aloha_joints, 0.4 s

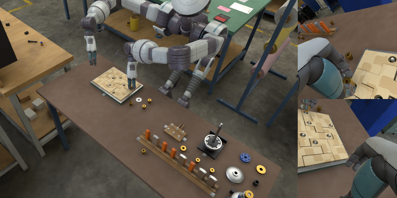R joints 140 94 -108 116 105 -56 -27, 578 -459 116, -1 0 -100, 71 71 0, 79, tips 21 8 153, 30 108 155, 6 107 155. L joints 140 5 -112 115 83 -99 158, 567 -106 77, 0 0 -100, -64 -77 0, 14, tips 22 -39 153, 30 -74 155, 6 -74 155. Torso joints 351. Base. Camera 1453 704 1243, -55 -40 -73, -64 77 6
[2.437, 0.079, -1.946, 2.007, 1.449, -1.733, 2.756, 0.12, 0.022, -0.039, 0.153, 0.030, -0.074, 0.155, 0.006, -0.074, 0.155, 2.440, 1.639, -1.887, 2.027, 1.829, -0.980, -0.479, 0.66, 0.021, 0.008, 0.153, 0.030, 0.108, 0.155, 0.006, 0.107, 0.155, 0.351, 0.000, 0.000, 0.000]

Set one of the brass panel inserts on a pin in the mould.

[2.419, 0.076, -1.961, 2.011, 1.423, -1.724, 2.776, 0.00, 0.023, -0.049, 0.150, 0.030, -0.068, 0.153, 0.006, -0.070, 0.154, 2.440, 1.639, -1.887, 2.027, 1.830, -0.980, -0.480, 0.67, 0.021, 0.008, 0.153, 0.030, 0.108, 0.155, 0.006, 0.108, 0.155, 0.351, 0.000, 0.000, 0.000]
